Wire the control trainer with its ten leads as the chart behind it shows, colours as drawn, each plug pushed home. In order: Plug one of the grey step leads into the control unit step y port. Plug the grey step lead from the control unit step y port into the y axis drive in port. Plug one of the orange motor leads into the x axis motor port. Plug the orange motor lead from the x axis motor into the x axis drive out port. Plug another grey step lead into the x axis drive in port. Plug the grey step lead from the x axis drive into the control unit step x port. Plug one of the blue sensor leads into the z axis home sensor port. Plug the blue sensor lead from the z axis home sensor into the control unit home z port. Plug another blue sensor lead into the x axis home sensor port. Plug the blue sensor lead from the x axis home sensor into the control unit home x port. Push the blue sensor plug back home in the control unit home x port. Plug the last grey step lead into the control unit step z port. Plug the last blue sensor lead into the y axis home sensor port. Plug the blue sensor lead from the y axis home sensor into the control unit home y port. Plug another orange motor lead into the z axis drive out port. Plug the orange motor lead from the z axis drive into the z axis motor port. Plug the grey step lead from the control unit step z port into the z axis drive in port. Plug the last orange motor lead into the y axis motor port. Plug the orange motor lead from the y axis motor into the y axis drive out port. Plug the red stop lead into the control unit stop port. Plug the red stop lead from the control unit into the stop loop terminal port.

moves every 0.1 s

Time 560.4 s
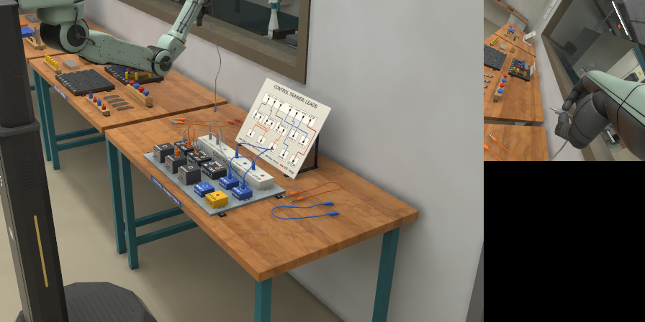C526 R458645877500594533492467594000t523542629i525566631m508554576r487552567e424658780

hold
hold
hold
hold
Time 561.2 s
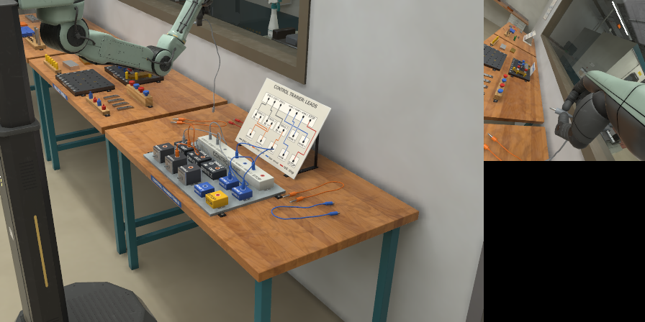C526 R458645877500594533492467594000t523542629i525566631m508554576r487552567e424658780

hold
hold
hold
hold
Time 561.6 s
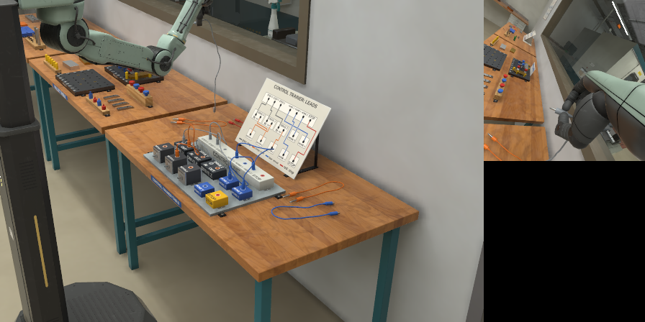C526 R458645877500594533492467594000t523542629i525566631m508554576r487552567e424658780

hold
hold
hold
R498501501t501506498i501493496
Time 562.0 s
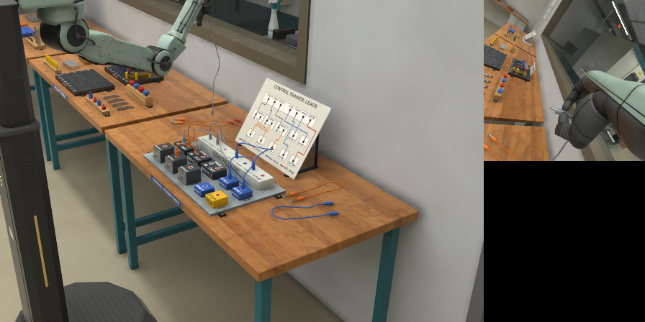C526 R458645877500594533492467594000t523542629i525566631m508554576r487552567e424658780

R496503503499499501500t502507497i502492495
R494508504497498502500
R493513503495497503500
R493521502493497504500
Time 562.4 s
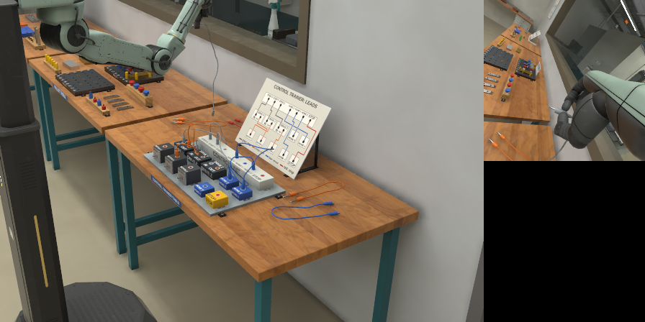C526 R455649878496596527490472596000t524542629i525566631m508554576r487552567e424657781

R495526499491496505500
R498529492491496505500
R503529484492497504500t500509496i501492495
R507529474494498502500t500508496
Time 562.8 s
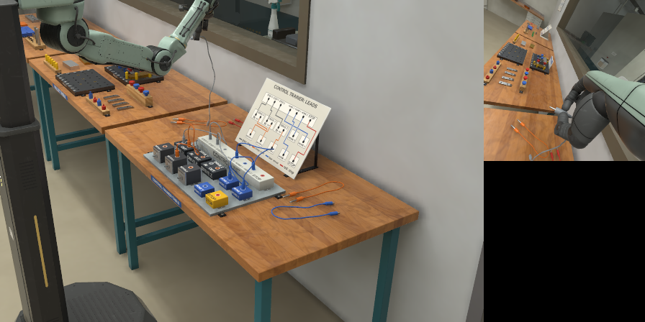C526 R454662873489598514487484598000t524542629i525566631m508554576r487552567e424658781

R509526467495498501500
R509525463495498501500t501509496
R510525462495498501500t501510495i502490494
R510528462495498502500t501512494i502489493
